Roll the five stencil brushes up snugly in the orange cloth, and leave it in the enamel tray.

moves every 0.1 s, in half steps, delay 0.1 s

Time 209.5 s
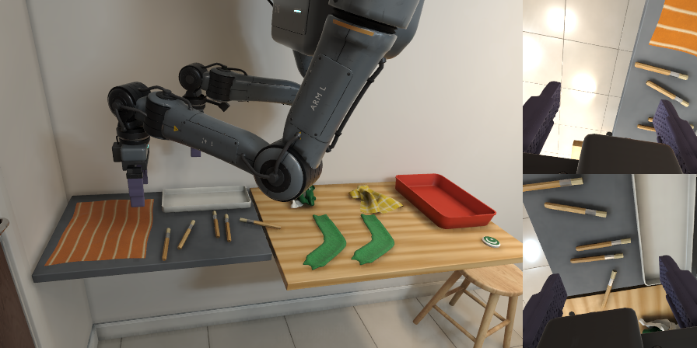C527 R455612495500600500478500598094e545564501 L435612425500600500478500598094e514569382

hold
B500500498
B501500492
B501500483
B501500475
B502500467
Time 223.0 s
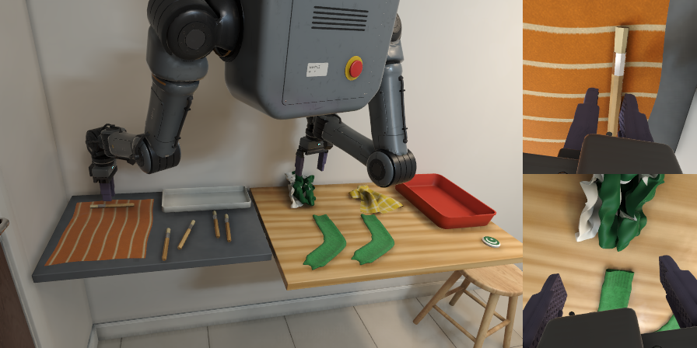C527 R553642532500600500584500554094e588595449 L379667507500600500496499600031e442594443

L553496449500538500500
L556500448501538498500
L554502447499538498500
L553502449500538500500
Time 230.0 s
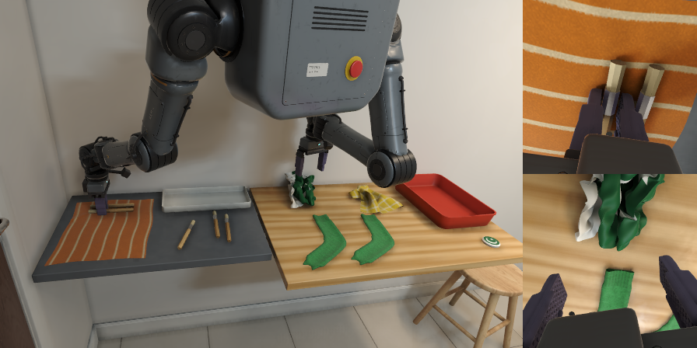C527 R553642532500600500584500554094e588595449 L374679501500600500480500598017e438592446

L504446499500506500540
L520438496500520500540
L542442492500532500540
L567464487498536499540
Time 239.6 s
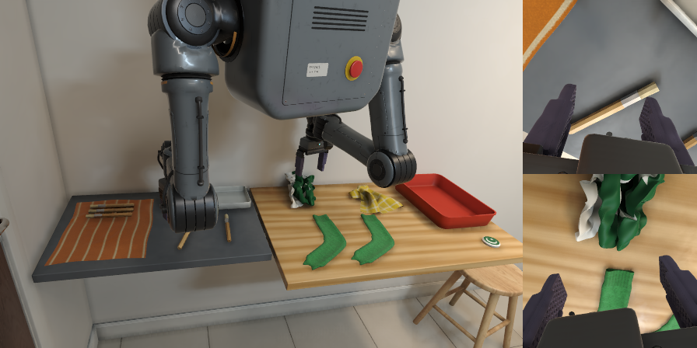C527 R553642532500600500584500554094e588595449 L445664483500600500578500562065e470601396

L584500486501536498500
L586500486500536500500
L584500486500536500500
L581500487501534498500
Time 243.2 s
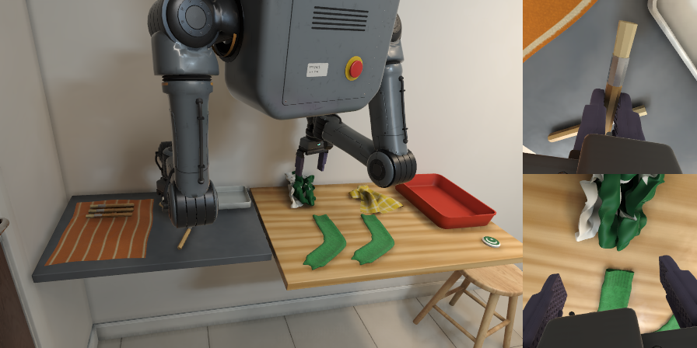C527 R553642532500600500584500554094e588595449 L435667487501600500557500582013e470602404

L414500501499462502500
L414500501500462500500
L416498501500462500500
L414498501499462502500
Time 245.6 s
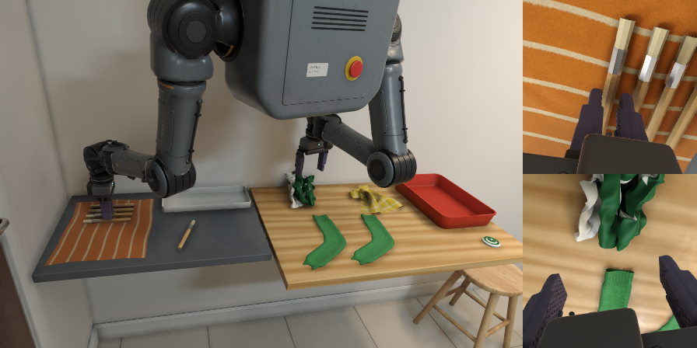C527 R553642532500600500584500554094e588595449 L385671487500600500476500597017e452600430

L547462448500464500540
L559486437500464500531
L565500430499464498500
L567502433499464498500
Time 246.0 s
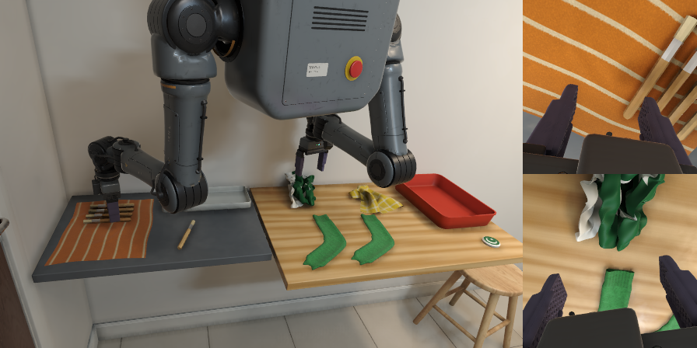C527 R553642532500600500584500554094e588595449 L398665473500600500448500586065e464603415

L568500441500464500500
L575500452500464500500
L583502473498464499500
L588502493498464499500
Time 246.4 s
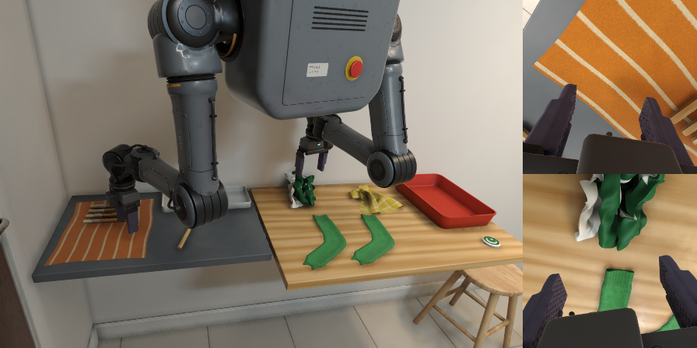C527 R553642532500600500584500554094e588595449 L412664463500600500429500571065e474602404

L587500516500464500500
L584500534500464500500
L577500549501464498500e474500490
L571500555501464498500
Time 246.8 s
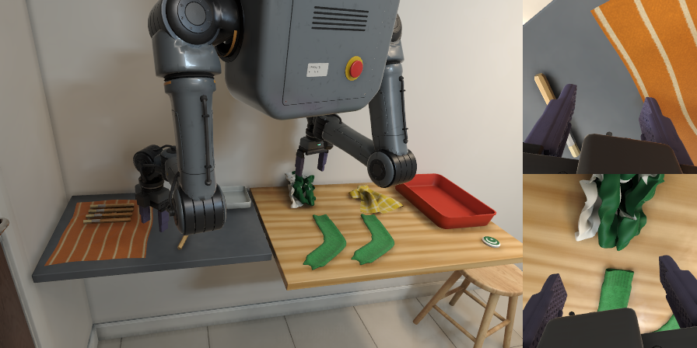C527 R553642532500600500584500554094e588595449 L431665468500600500413500548065e474600395

L569500561500464500500
L564500564500466500500
L557500559501468498500
L548500548501474498500
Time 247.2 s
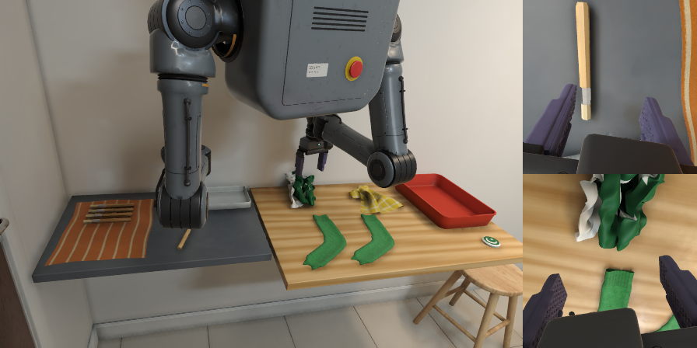C527 R553642532500600500584500554094e588595449 L445665481500600500403500524065e466602400

L529498528500484500500
L508498509
hold
hold
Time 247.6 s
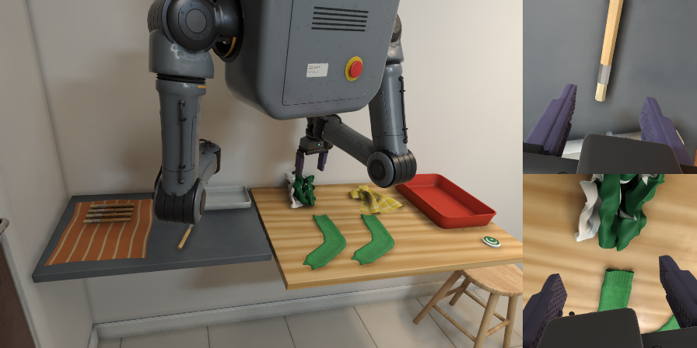C527 R553642532500600500584500554094e588595449 L450665486499600500401499514065e463602406

L501516477501500498469
L499532456500498500500
L501546444500496500500
L498550451
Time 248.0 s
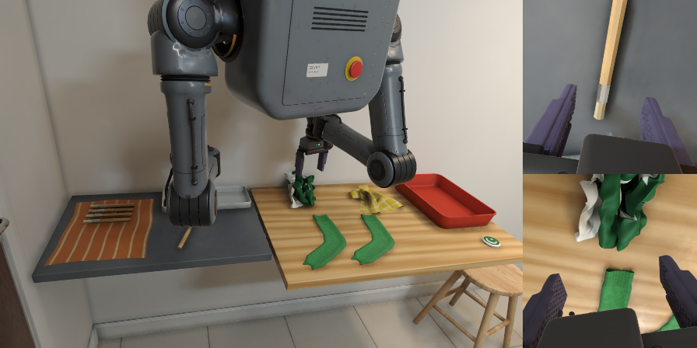C527 R553642532500600500584500554094e588595449 L450669480500600500401500513065e470602403

L499548468
L500538487499500502460
L499524498499500502466
L498510499
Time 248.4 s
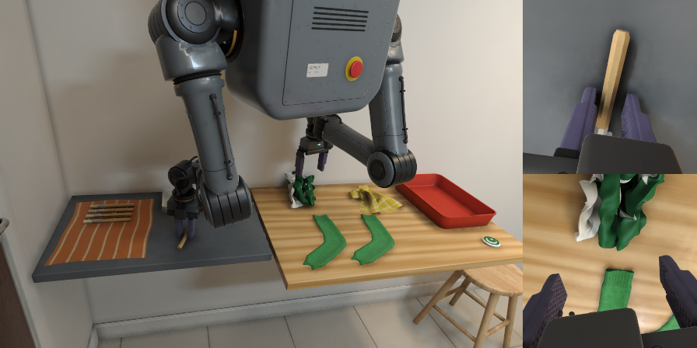C527 R553642532500600500584500554094e588595449 L450679474500600500401500512021e487599402

L500504500
hold
hold
L498476499500502500500
L496450501500508500500
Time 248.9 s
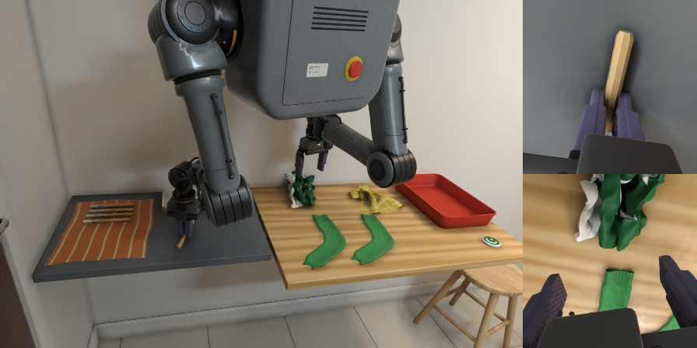C527 R553642532500600500584500554094e588595449 L450679474500600500401500512013e488599403

L479444502500520500500
L461452503501532498500
L446470504501536498500
L435488507500536500500
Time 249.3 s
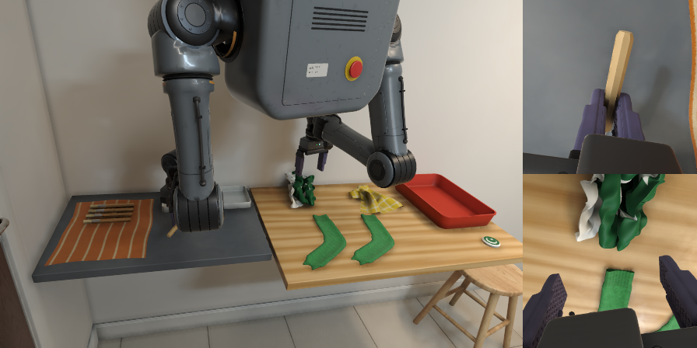C527 R553642532500600500584500554094e588595449 L444668475500600500404500529013e474601397

L431500508500536500500
L429500507500536500500
L429500506500536500500
L429500506499536502500
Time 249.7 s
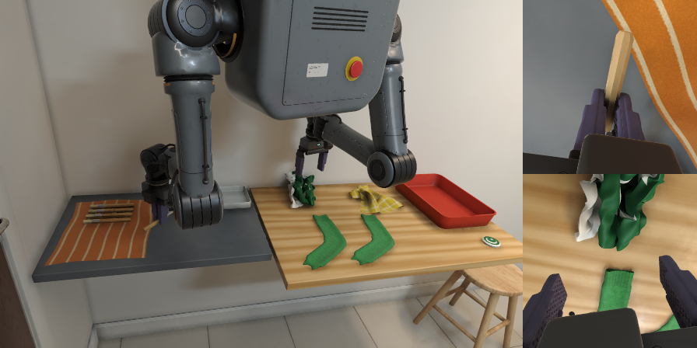C527 R553642532500600500584500554094e588595449 L429667476500600500416500554013e472602402

L429500506499536502500
L429500507500536500500
L429500507500536500500
L431498506502536501500
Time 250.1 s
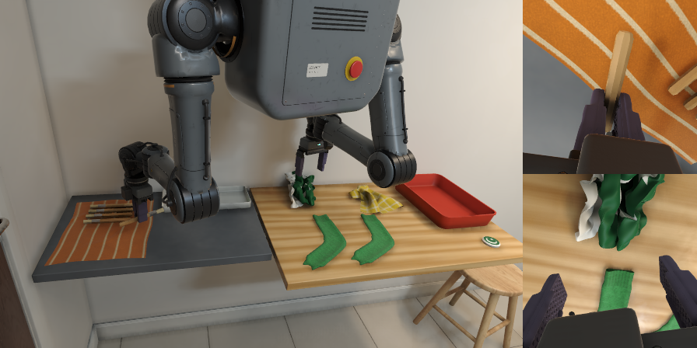C527 R553642532500600500584500554094e588595449 L411667478500600500437500578013e468603411

L429498506502536501500
L429500506500536500500
L429500507499536502500
L431504506499536502500
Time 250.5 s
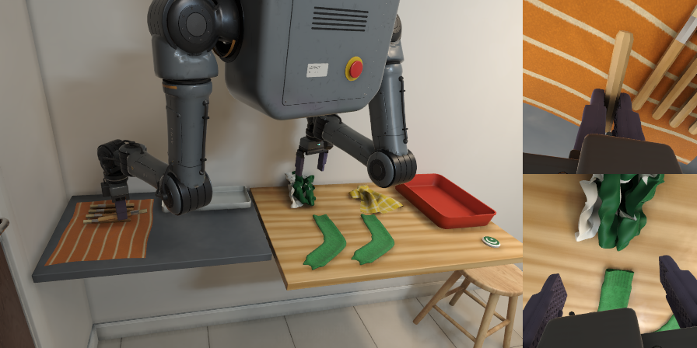C527 R553642532500600500584500554094e588595449 L396667479500600500461500592013e461603419

L444524504500532500500
L459542504500528500500
L479548502500516500500
L492542500500504500510
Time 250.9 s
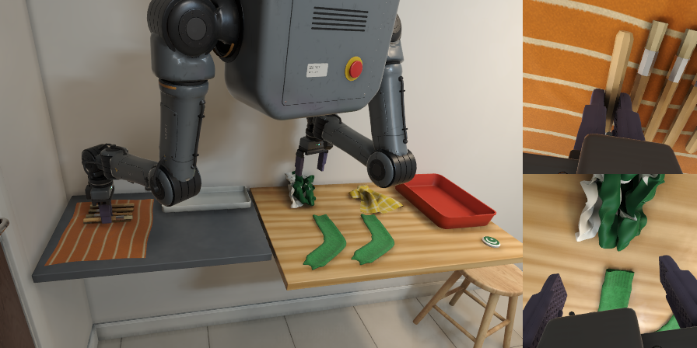C527 R553642532500600500584500554094e588595449 L386675480500600500480500598013e455602425

L500528500502500501504
L502512501
L500504500
L500502500
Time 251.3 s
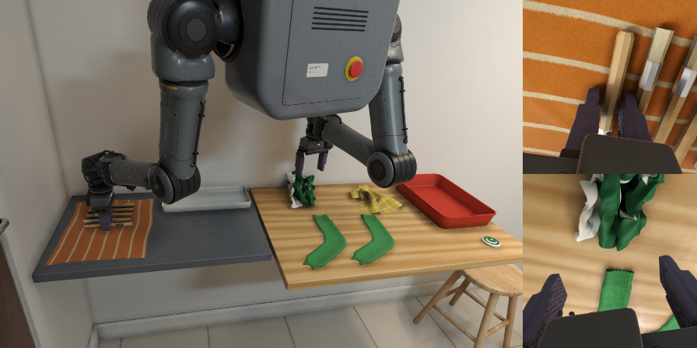C527 R553642532500600500584500554094e588595449 L386679480500600500480500598023e455601426

hold
hold
hold
hold
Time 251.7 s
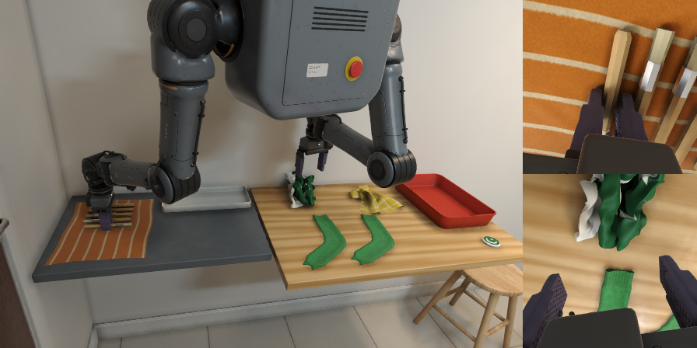C527 R553642532500600500584500554094e588595449 L386679480500600500480500598017e455601426

L500482500
L499466502500500500540
L495464515500500500540
L493470531498500499540
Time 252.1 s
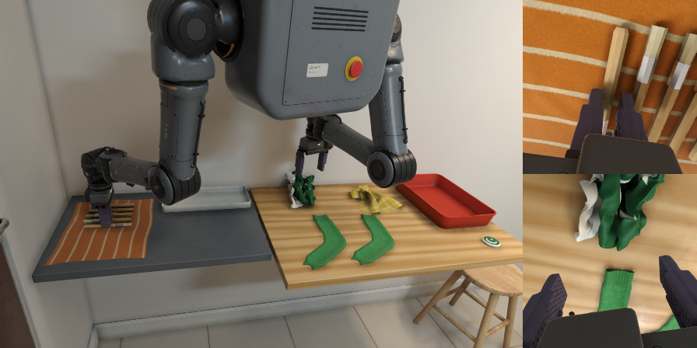C527 R553642532500600500584500554094e588595449 L386673481500600500480500598017e455601426

L490478547500500500540
L491488551500500500540
L492494546500500500540
L492498533500500500539
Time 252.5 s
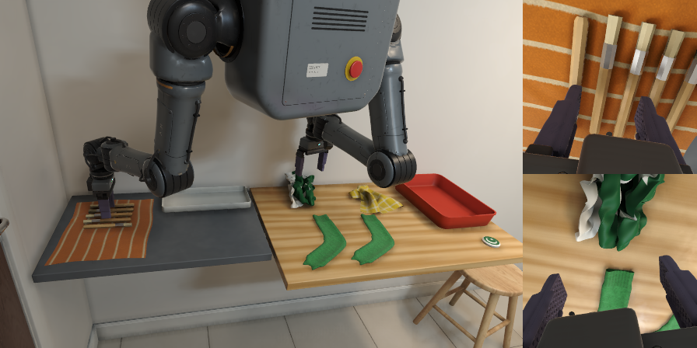C527 R553642532500600500584500554094e588595449 L384670492500600500480500598057e450600432

L495500517
hold
hold
hold
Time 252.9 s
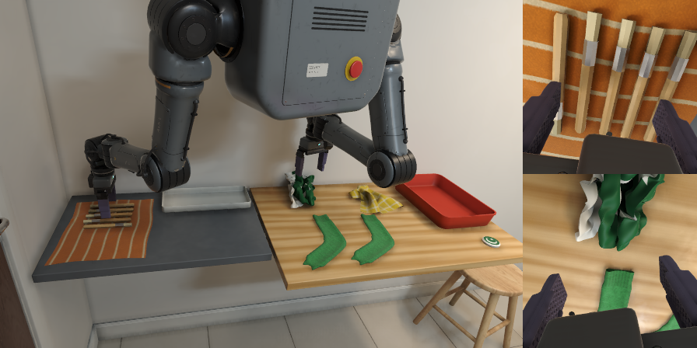C527 R553642532500600500584500554094e588595449 L383670494500600500480500598094e448599434

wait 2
L495510536488500498500
L488518567476500495500
L485518556474500496500
L493520517476500497500
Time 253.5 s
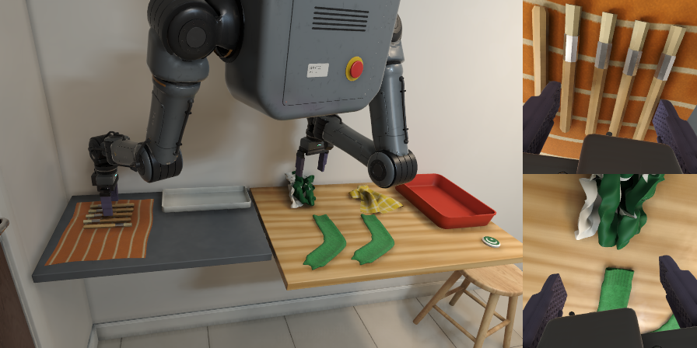C527 R553642532500600500584500554094e588595449 L382672501502600491481509598094e440594443

L505520483485500495500
L508508475
L506502473
L507500471
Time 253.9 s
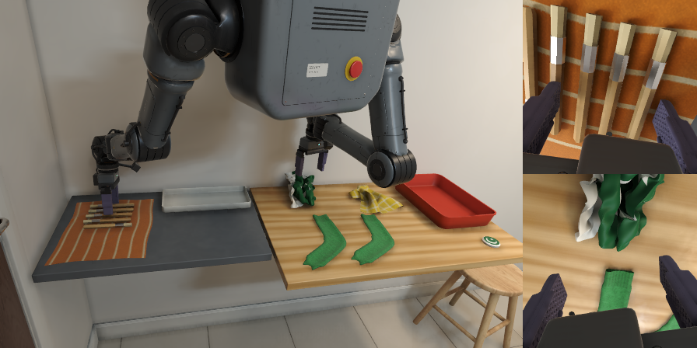C527 R553642532500600500584500554094e588595449 L382675501504598480481521596094e435589449

L504500472
L506500473
L506500473
L506502473
